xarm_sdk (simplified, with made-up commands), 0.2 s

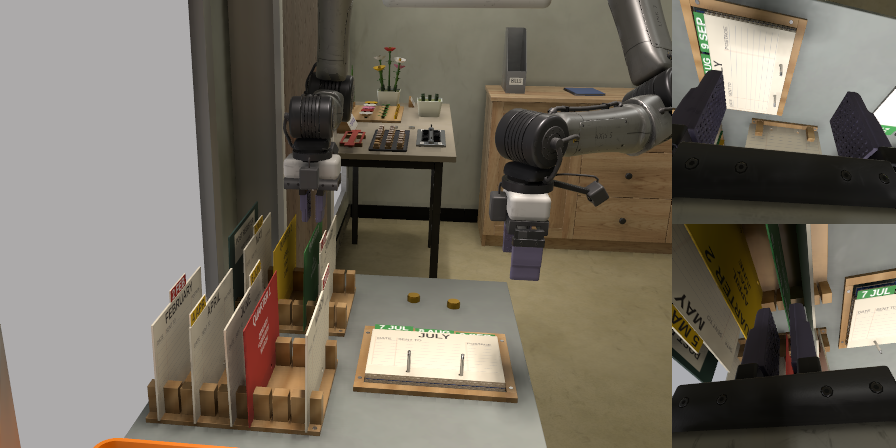R 230 -261 193, 0 0 -100, 3 100 0, 13. L 472 68 216, 0 0 -100, 100 -3 0, 94. Camera 1449 -102 593, -94 -9 -32, -10 100 0
right.set_servo_cartesian([229.9, -261.4, 193.2, 179.8, 0.0, 178.3])
right.set_gripper_position(120)
left.set_servo_cartesian([472.3, 68.2, 216.3, -179.8, 0.1, 88.5])
left.set_gripper_position(850)

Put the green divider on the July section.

right.set_servo_cartesian([228.7, -260.2, 161.1, 179.7, 0.0, 178.4])
left.set_servo_cartesian([471.7, 68.7, 216.2, -179.8, 0.1, 88.5])
